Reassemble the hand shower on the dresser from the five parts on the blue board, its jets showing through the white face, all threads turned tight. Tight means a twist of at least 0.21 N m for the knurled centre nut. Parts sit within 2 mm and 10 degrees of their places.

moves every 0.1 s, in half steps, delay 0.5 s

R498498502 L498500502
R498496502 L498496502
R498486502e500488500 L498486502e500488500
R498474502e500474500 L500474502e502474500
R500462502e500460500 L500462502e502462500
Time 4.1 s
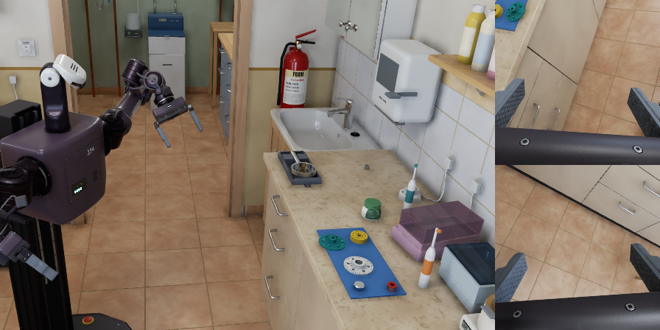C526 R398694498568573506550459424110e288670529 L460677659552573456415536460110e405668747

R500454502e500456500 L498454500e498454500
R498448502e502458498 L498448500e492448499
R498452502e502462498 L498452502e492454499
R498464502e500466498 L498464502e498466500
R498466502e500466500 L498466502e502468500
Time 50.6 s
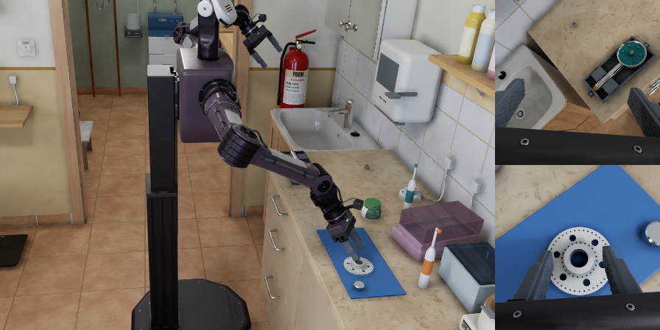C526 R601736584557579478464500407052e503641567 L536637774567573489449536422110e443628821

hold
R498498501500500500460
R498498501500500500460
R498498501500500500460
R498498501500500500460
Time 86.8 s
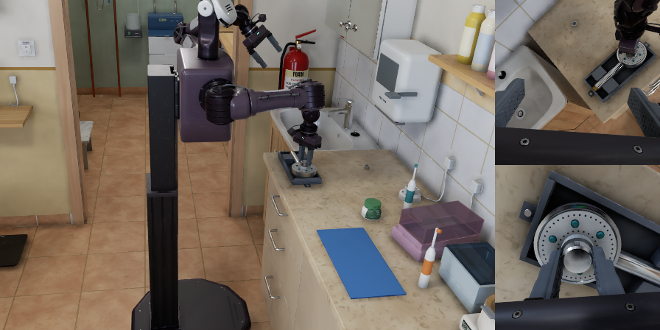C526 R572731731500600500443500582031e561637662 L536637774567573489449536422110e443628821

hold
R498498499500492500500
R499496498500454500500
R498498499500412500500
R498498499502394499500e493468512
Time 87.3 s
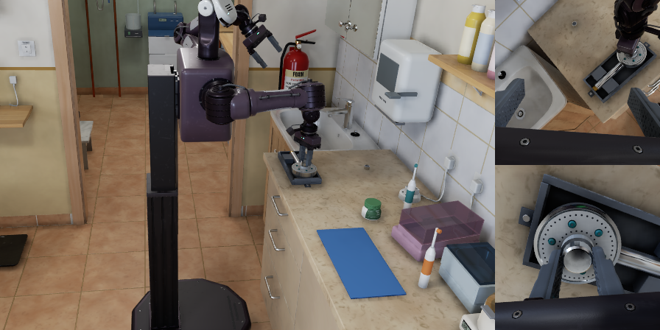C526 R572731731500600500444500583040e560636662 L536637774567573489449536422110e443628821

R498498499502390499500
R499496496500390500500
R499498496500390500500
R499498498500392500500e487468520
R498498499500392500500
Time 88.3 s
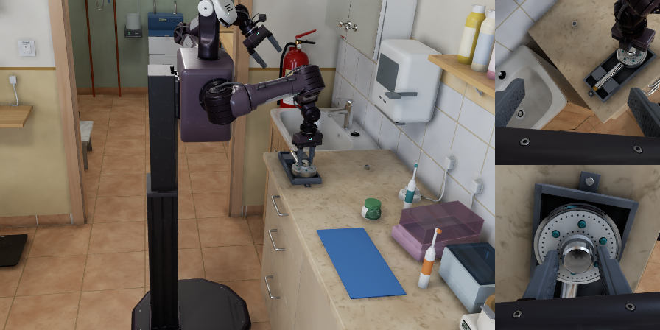C526 R572731731500600500420500440040e557623667 L536637774567573489449536422110e443628821

R498498499500392500500e499502504
R498498499500390500500e501506502
R499498498500390500500e501504502
R499498496500392500500e499500504
R497498497500392500500e499500504 Le495498497
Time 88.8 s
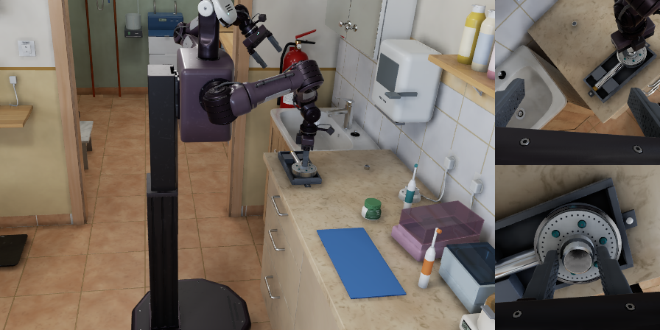C526 R572731731500600500511500401040e556621668 L536637774567573489449536422110e443628821

R498500499500390500500e499502502
R498498499500390500500e501506502
R499498498500390500500e500502500
R499498496501392502500e499500502
R499498496501392502500e499500502
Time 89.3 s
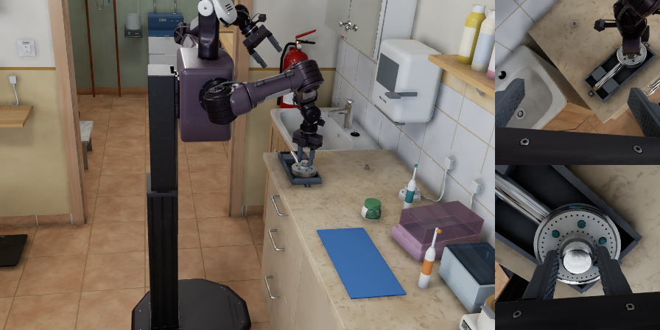C526 R572731731500600500591500460040e556621668 L536637774567573489449536422110e442628821

R499498498502390499500e499502504
R498498499502390499500e496494507
R498498499500398500500
R497498497500438500500
R497500497500480500500
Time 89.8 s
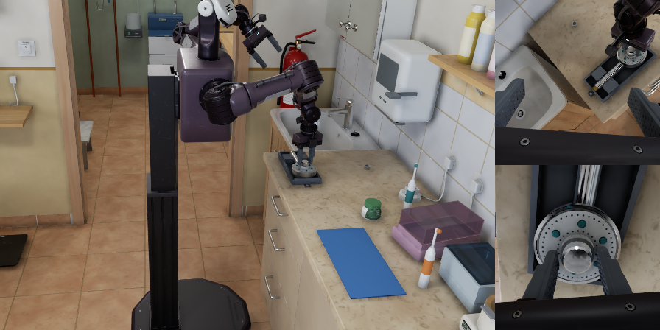C526 R573731731500600500581501559040e556621668 L536637774567573489449536422110e442628820

hold
R499498498500500500460
hold
hold
hold
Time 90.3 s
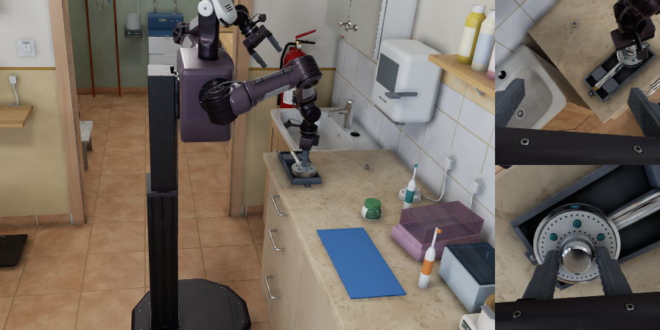C526 R572731731500600500523500597040e555618670 L536637774567573489449536422110e442628821

hold
hold
R497500497500508500500
R497500497500546500500
R498500499500588500500
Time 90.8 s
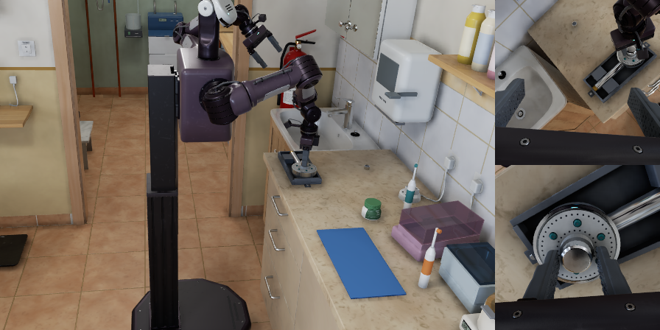C526 R573731731500600500523500597031e554618670 L536637774567573489449536422110e442628821

R499500498500606500500
R499500498500610500500
R499500498500610500500
R498500499500608500500
R498500499500608500500
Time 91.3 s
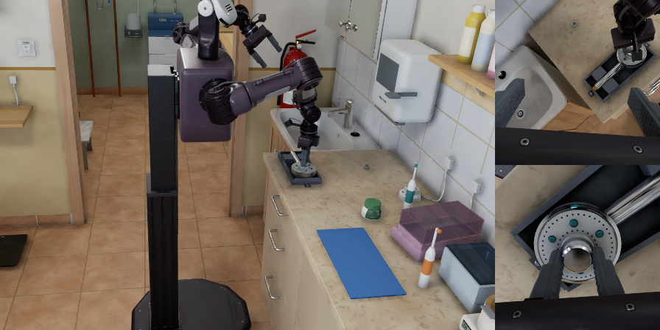C526 R572731731500600500555500584031e556621668 L536637774567573489449536422110e442628821

R499500498500610500500
R499500498500610500500
R499500498500610500500e501514502
R498500499499610498500e498496507
R497500497499608498500e500500500
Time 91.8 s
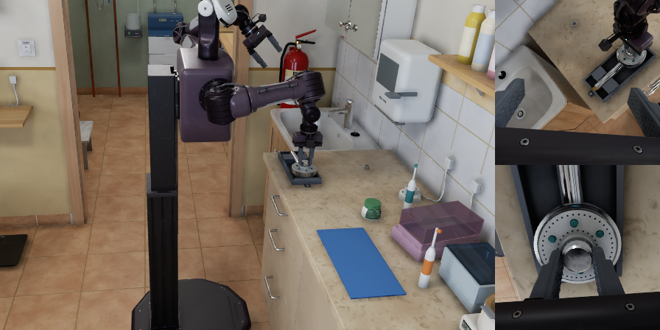C526 R572731731500600500600500494031e559631664 L536637774567573489449536422110e442628821

R497500497500608500500e500504500
R497500497500610500500e498500507
R498500499500610500500e498498507
R498500499500608500500e498500507
R499500498500608500500e498502507
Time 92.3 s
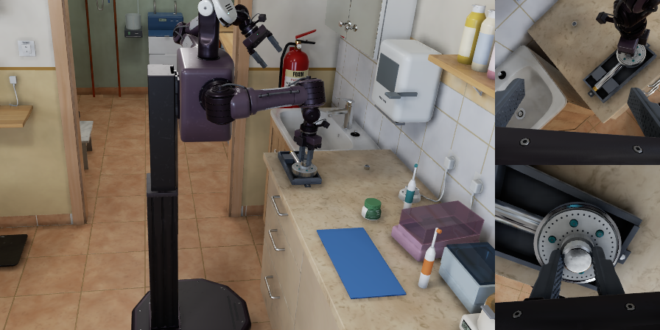C526 R573731731500600500545500411031e560634663 L536637774567573489449536422110e442628821

R499500496498610501500e501506502
R499500496498610501500e499504504
R497500497500610500500e498498507
R497500497500610500500e498502507
R497500497500608500500e498502507
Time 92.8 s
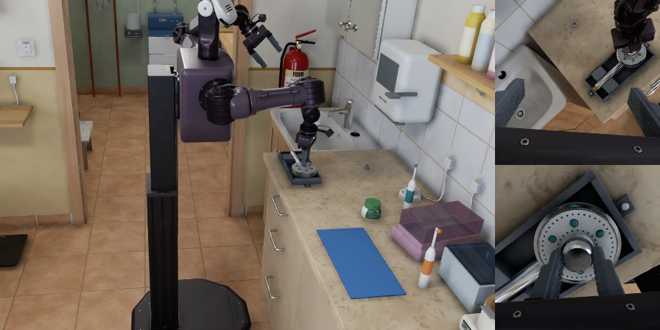C526 R572731731500600500445500416031e560634663 L536637774567573489449536422110e442628821

R498500499500610500500e499506504
R498500499500610500500e499506504
R498500499500608500500e498498507
R498500499500600500500
R498500499500562500500e501510502
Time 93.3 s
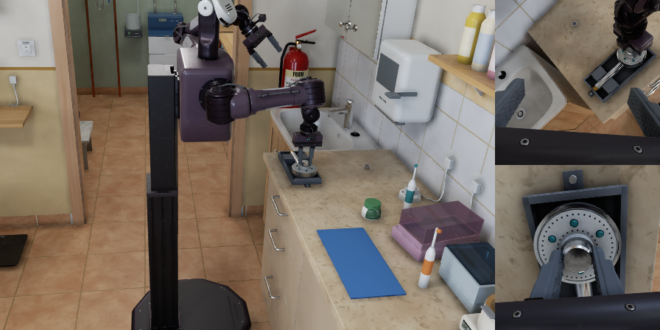C526 R573731731500600500400500506031e560634663 L536637774567573489449536422110e442628821

R499500496500522500500
hold
hold
R499500496500500500510
hold
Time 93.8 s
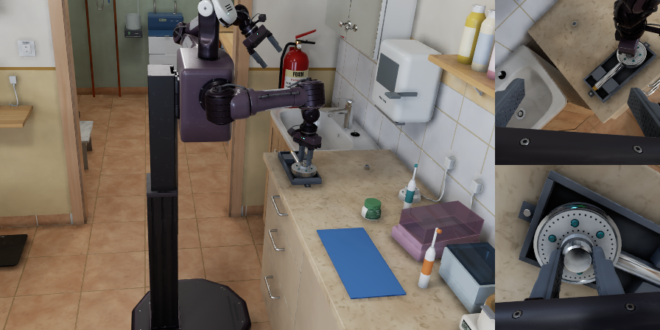C526 R572731731500600500442500581031e560635663 L536637774567573489449536422110e443628821

hold
hold
R498498499500492500500
R498498499500454500500
R498498499502414499500
R498498499502396499500e493470512
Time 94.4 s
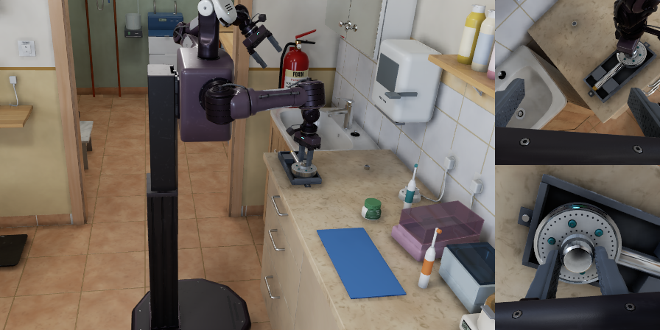C526 R572731731500600500444500583041e560635663 L536637774567573489449536422110e443628821

R499498496500394500500
R499498496500394500500e488464518
R498498499500394500500
R499498498500394500500
R497498497500392500500
